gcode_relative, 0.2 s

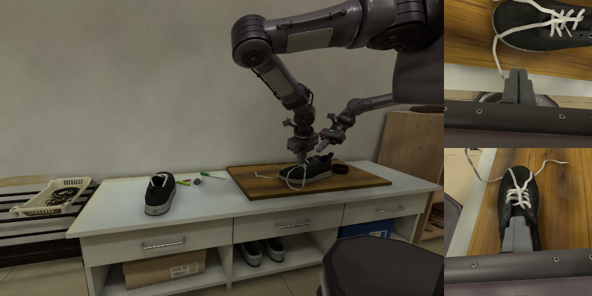R 496 4 557, -14 75 -64, 98 19 0, 0. L 376 184 549, 30 -26 -92, 10 -95 30, 1. Base. Camera -331 704 808, 94 -25 -25, -25 -97 2

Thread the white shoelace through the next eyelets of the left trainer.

T1 G91 G1 X0.0 Y0.0 Z0.0 A0.0 B0.0 C0.0 S0.5
T2 G91 G1 X11.4 Y-40.5 Z11.0 A-6.2 B3.1 C-4.7 S0.3
